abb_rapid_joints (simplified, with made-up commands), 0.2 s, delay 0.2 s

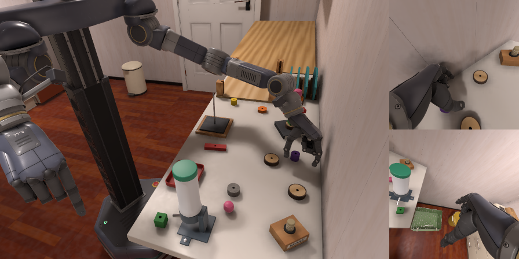R joints 58 78 -53 92 62 -93 21, 543 -328 274, 0 0 -100, 100 0 0, 72, tips 15 -12 123, 15 105 124, 6 43 74, -10 40 66, -21 39 59. L joints 29 66 -61 38 65 -47 16, 738 252 54, 7 -37 -93, -98 -18 0, 45, tips 15 -5 125, 15 -88 125, 6 -44 74, -10 -40 66, -21 -39 60. Torso joints 600. Base. Camera 936 -361 609, -60 55 -59, 71 69 -8
T_ROB_R: MoveAbsJ [57.8,78.3,-52.5,92.4,61.6,-92.9,20.6], v10, fine, tool0;
T_ROB_R: g_MoveTo 71.8;
T_ROB_R: Set_thumb [15.1,-12.3,123.0];
T_ROB_R: Set_index [15.5,105.5,123.8];
T_ROB_R: Set_middle [5.9,43.4,74.0];
T_ROB_R: Set_ring [-10.1,40.2,66.3];
T_ROB_R: Set_little [-21.0,39.3,59.5];
T_ROB_L: MoveAbsJ [29.1,66.4,-60.9,38.2,65.0,-46.7,16.3], v10, fine, tool0;
T_ROB_L: g_MoveTo 45.4;
T_ROB_L: Set_thumb [15.2,-5.3,124.5];
T_ROB_L: Set_index [14.7,-88.0,125.0];
T_ROB_L: Set_middle [6.0,-43.6,74.4];
T_ROB_L: Set_ring [-9.7,-40.2,65.9];
T_ROB_L: Set_little [-21.4,-38.8,59.7];
Set_torso [600.5];
Set_base [0.0,0.0,0.0];

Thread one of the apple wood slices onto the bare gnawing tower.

T_ROB_R: MoveAbsJ [57.8,78.3,-52.5,92.5,61.6,-93.0,20.7], v10, fine, tool0;
T_ROB_R: g_MoveTo 71.6;
T_ROB_R: Set_thumb [14.9,-12.0,123.1];
T_ROB_R: Set_index [15.7,105.6,124.2];
T_ROB_R: Set_middle [5.9,43.4,73.9];
T_ROB_R: Set_ring [-10.1,40.5,66.2];
T_ROB_R: Set_little [-20.7,39.3,59.5];
T_ROB_L: MoveAbsJ [36.7,64.4,-65.2,51.6,61.7,-49.5,23.8], v300, fine, tool0;
T_ROB_L: Set_thumb [14.9,-5.7,124.2];
T_ROB_L: Set_index [15.0,-87.6,125.0];
T_ROB_L: Set_middle [6.1,-43.6,74.5];
T_ROB_L: Set_ring [-9.7,-40.3,65.8];
T_ROB_L: Set_little [-21.2,-38.8,59.8];
Set_base [-0.1,-0.1,0.0];
